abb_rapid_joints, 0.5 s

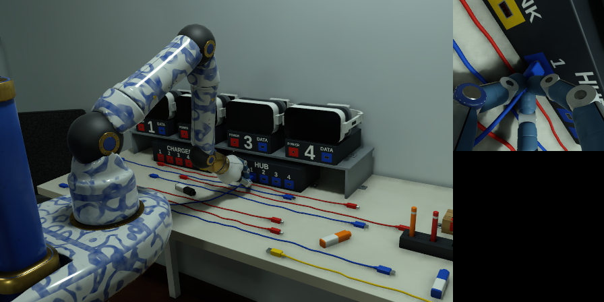R joints 9 57 14 119 7 -50 45, 627 22 31, 82 0 -58, 29 -86 41, 3, tips 0 -10 147, 6 3 146, -10 4 148. Torso joints 574. Base. Camera -520 -771 612, 75 57 -33, 58 -81 -6
MoveAbsJ [9.0,56.8,13.6,119.3,7.2,-50.5,45.0], vmax, fine, tool0;
g_MoveTo 2.7;
Set_thumb [0.0,-10.4,147.4];
Set_index [5.8,3.4,145.8];
Set_middle [-10.1,4.1,148.1];
Set_torso [574.0];
Set_base [0.0,0.0,0.0];

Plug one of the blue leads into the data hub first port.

MoveAbsJ [8.9,57.2,13.5,117.5,7.3,-49.4,44.8], vmax, fine, tool0;
g_MoveTo 0.0;
Set_thumb [0.0,2.7,140.2];
Set_index [-6.4,-3.7,137.6];
Set_middle [7.7,-5.0,136.9];
